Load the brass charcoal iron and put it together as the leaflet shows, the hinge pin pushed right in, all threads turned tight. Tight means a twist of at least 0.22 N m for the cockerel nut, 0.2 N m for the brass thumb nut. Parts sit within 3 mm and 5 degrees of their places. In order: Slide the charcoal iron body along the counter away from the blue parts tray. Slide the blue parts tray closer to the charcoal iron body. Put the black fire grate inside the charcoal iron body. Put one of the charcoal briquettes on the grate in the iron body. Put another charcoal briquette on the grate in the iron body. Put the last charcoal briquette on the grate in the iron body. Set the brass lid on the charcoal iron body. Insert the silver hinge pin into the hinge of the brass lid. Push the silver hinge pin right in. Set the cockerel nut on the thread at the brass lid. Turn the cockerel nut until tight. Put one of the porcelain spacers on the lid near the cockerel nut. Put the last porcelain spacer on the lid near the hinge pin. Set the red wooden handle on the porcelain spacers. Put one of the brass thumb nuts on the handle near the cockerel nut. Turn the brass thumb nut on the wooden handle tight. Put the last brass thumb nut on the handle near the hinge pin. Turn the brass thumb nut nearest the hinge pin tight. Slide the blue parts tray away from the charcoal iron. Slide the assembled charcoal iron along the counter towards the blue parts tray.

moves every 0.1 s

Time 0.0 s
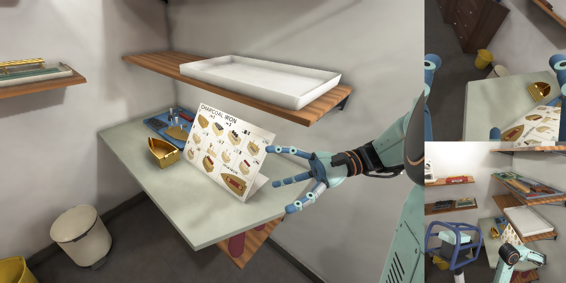C535 R542587332405530498496496600142t500418647i571541647m429541647e555519279 E477535

hold
B500501499
B502503496
B504506493
B505509489
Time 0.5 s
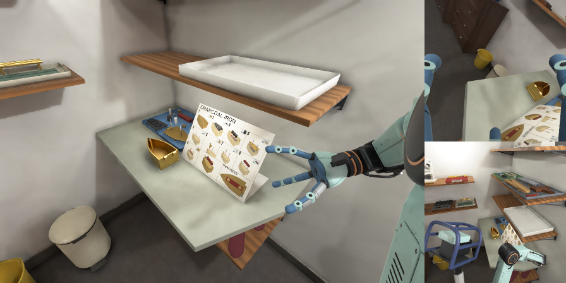C535 R542587332405530498496496600142t500418647i571541647m429541647e555519279 E477535

B506513485
B508516482
B510518479
B512520475
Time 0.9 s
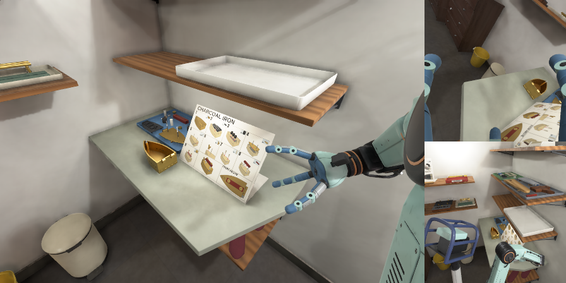C535 R542587332405530498496496600142t500418647i571541647m429541647e554519279 E477535

B513523472
B514526469
B515528467
B517530464
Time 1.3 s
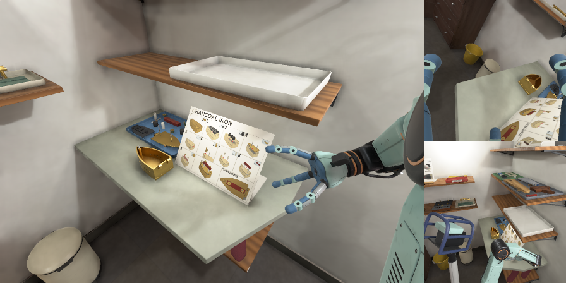C535 R542587332405530498496496600142t500418647i571541647m429541647e555519279 E477535

B518531462
B519532461
B520534459
B521536457
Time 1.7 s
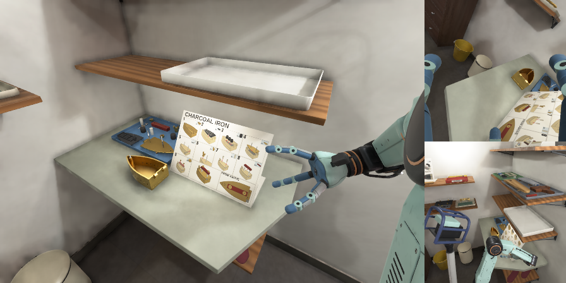C535 R542587332405530498496496600142t500418647i571541647m429541647e555519279 E477535

B521537455
B522538454
B522538454
B522538454
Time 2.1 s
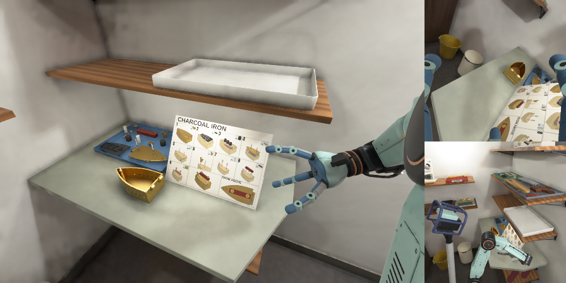C535 R542587332405530498496496600142t500418647i571541647m429541647e555519279 E477535

B522538454
B522538454
B522537455
B521536456
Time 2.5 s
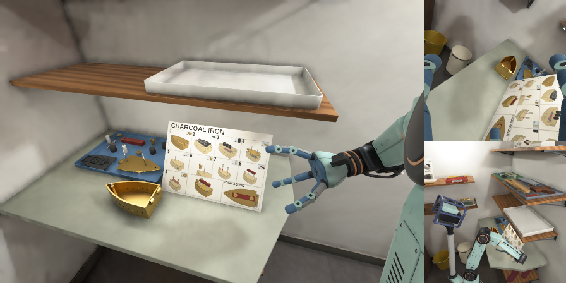C535 R542587332405530498496496600142t500418647i571541647m429541647e556519279 E477535

B520536456
B519534458
B519533461
B518531463
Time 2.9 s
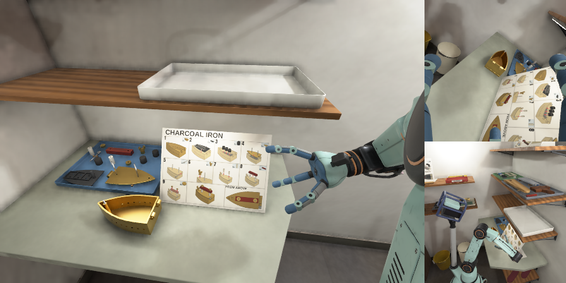C535 R542587332405530498496496600142t500418647i571541647m429541647e555519279 E477535

B517529465
B515527467
B514525470
B513523473
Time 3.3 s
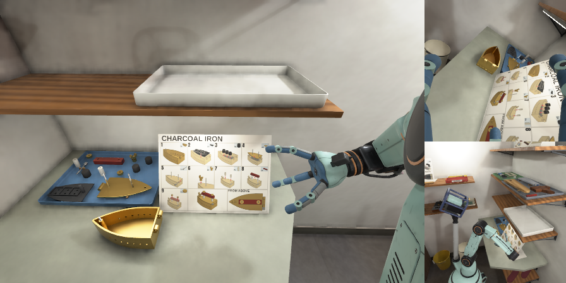C535 R542587332405530498496496600142t500418647i571541647m429541647e555519279 E477535

B511520476
B509517479
B508514482
B507512486
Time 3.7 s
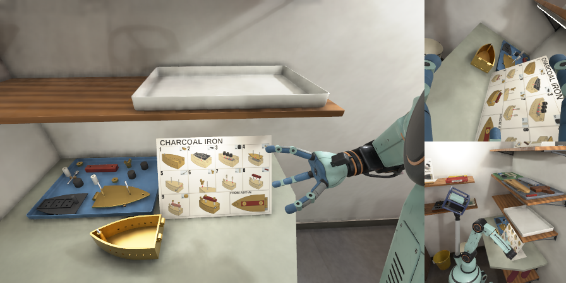C535 R542587332405530498496496600142t500418647i571541647m429541647e555519279 E477535

B505509490
B503506493
hold
B500502499
